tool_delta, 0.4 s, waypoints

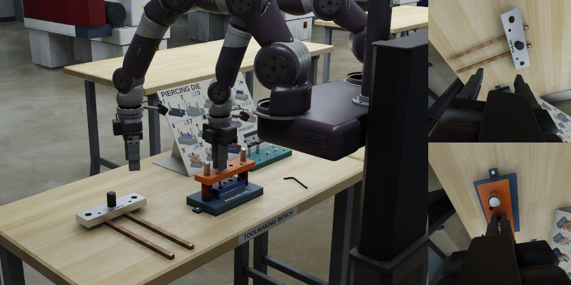R 15 616 1568, 0 100 1, -72 -1 70, 9. L -218 551 1435, -1 100 1, -25 -1 97, 70. Base. Camera 736, 0 33 94, 100 0 0

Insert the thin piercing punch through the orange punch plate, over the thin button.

R500499505500500500491 L500500500 B500500500
